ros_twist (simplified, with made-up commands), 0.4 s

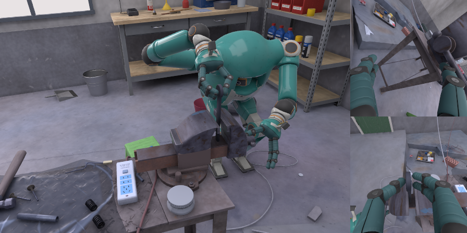R 658 -411 958, 85 -4 -53, -4 -100 0, 14, tips 0 -15 146, 12 16 147, -12 16 147. L 655 -249 688, 51 -78 -36, -44 -60 67, 126, tips 0 76 145, 12 -74 147, -12 -74 147. Camera 1288 -708 1283, -84 21 -51, 27 96 -5

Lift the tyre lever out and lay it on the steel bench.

right_twist: {linear: {x: 0.000, y: 0.000, z: 0.000}, angular: {x: 0.00, y: 0.00, z: 0.00}}
right_gripper: {position: 0.000}
right_thumb: {thumb_x: 0.000, thumb_y: 0.013, thumb_z: 0.000}
right_index: {index_x: 0.000, index_y: -0.010, index_z: 0.000}
right_middle: {middle_x: 0.000, middle_y: -0.010, middle_z: 0.000}
left_twist: {linear: {x: 0.000, y: 0.000, z: 0.000}, angular: {x: 0.00, y: 0.00, z: 0.00}}
left_gripper: {position: 0.126}
left_thumb: {thumb_x: 0.000, thumb_y: 0.000, thumb_z: 0.000}
left_index: {index_x: 0.000, index_y: 0.000, index_z: 0.000}
left_middle: {middle_x: 0.000, middle_y: 0.000, middle_z: 0.000}
